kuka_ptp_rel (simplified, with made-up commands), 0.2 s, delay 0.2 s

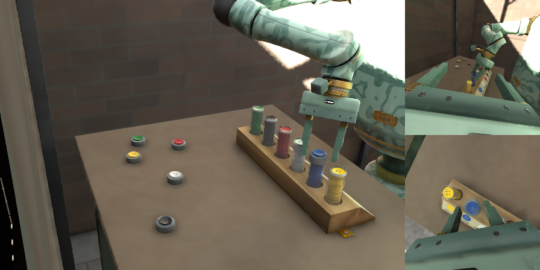R joints 87 21 -103 124 -156 93 54, 378 -9 122, 34 17 -93, 46 -89 0, 52. L joints 4 53 0 117 -68 73 -98, 381 201 270, 14 -99 -7, -99 -13 -10, 110. Torso joints 360. Base. Camera 1056 435 562, -56 -69 -46, -78 62 2

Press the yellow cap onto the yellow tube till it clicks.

R: PTP_REL {A1 2.11, A2 2.56, A3 1.82, A4 1.46, A5 2.62, A6 0.91, A7 -1.21}
R: GRIP(52.4)
L: PTP_REL {A1 0.03, A2 -0.01, A3 -0.05, A4 0.04, A5 -0.04, A6 -0.05, A7 0.06}
